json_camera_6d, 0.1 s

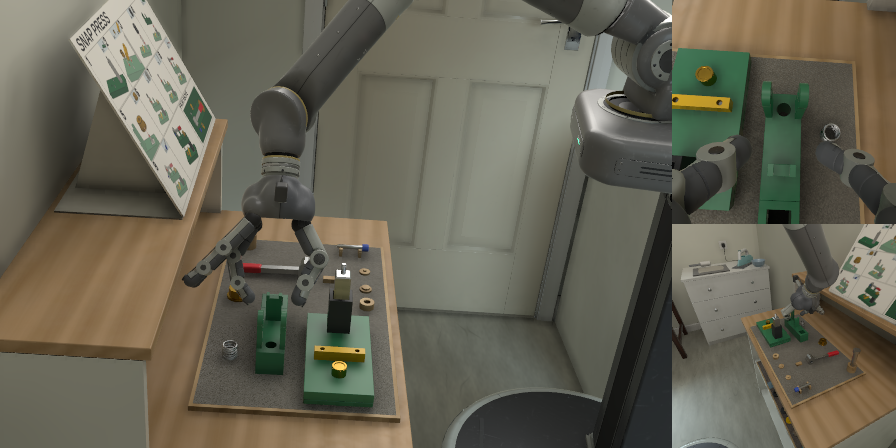R -95 101 1266, -5 99 -14, -100 -6 -5, 54, tips 0 -39 176, 30 122 159, 0 38 178, -30 125 157. Camera 1546, 7 -88 -46
{"arm": {"position": [-0.095, 0.101, 1.266], "rotation": [0.055, -0.133, -0.990, -0.997, -0.057, -0.047], "gripper": 0.054, "thumb": [0.000, -0.039, 0.176], "index": [0.030, 0.122, 0.159], "middle": [0.000, 0.038, 0.178], "ring": [-0.030, 0.125, 0.157]}}

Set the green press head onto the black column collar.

{"arm": {"position": [-0.096, 0.106, 1.268], "rotation": [0.054, -0.133, -0.990, -0.997, -0.058, -0.046], "gripper": 0.054, "thumb": [0.000, -0.039, 0.176], "index": [0.030, 0.125, 0.156], "middle": [0.000, 0.037, 0.178], "ring": [-0.030, 0.125, 0.157]}}
